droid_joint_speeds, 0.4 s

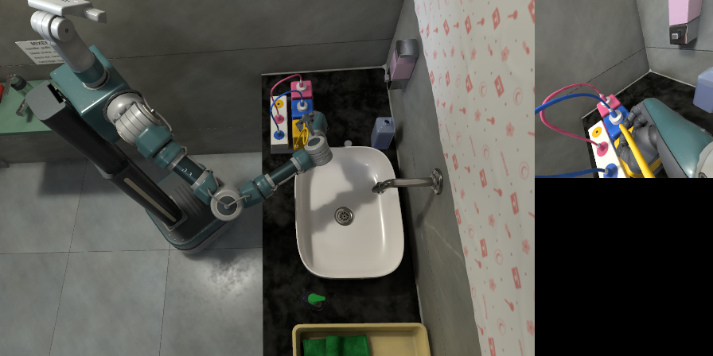R joints 13 59 -2 79 111 -71 4, 514 -355 175, -12 81 -58, 99 6 -12, 0, tips 17 37 105, 19 53 108, 7 43 67, -10 40 66, -21 40 55. Torso joints 687. Base. Camera 63 -892 1348, 17 35 -92, 77 -63 -10

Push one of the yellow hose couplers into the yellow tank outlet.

[-0.69, -0.08, 0.49, 0.44, -0.05, 0.72, 0.37, 1.00, 0.000, 0.000, 0.000, 0.000, 0.000, 0.000, 0.000, 0.001, -0.006, 0.000, 0.000, -0.007, -0.001, 0.004, -0.007, 0.000, 0.000, 0.000, 0.000]
